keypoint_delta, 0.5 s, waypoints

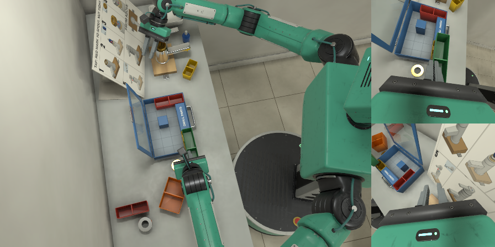R -145 1146 694, -32 71 -62, -89 0 47, 21. L 11 1186 298, -10 75 65, 97 -6 22, 2. Base. Camera 1296, 0 94 33, 100 0 0

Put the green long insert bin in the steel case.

R500500500501500501501500501 L438511581493494505501493508 B500500500
